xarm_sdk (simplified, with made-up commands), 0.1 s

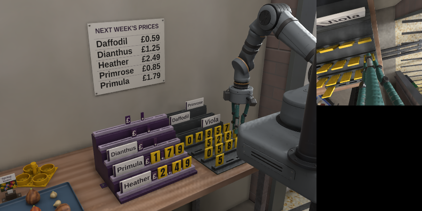R 469 -181 55, 0 0 -100, 51 -86 0, 22. Base. Camera -351 717 623, 80 -48 -36, -52 -86 -2
arm.set_servo_cartesian([468.6, -180.5, 54.9, -180.0, -0.1, 30.4])
arm.set_gripper_position(144)
base.move(0.0, 0.0, 0.0)

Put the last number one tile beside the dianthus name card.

arm.set_servo_cartesian([468.6, -180.5, 53.4, -180.1, -0.1, 30.3])
base.move(0.0, -0.1, 0.0)
